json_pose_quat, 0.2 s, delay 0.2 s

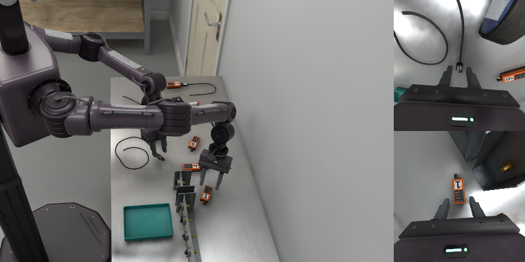R 484 -438 35, -31 -22 -93, -56 83 -1, 48. L 422 -207 33, -1 -27 -96, 100 -4 0, 34. Base. Camera -180 -1011 1182, 49 50 -71, 78 -62 10
{"right": {"position": [0.484, -0.438, 0.035], "rotation": [0.183, 0.288, -0.938, 0.059], "gripper": 0.048}, "left": {"position": [0.422, -0.207, 0.033], "rotation": [0.095, 0.712, 0.688, -0.100], "gripper": 0.034}, "base": [0.000, 0.000, 0.000]}

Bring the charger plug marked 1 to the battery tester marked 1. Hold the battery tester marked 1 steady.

{"right": {"position": [0.478, -0.442, 0.017]}, "left": {"position": [0.422, -0.212, 0.015], "rotation": [0.096, 0.714, 0.687, -0.099]}}
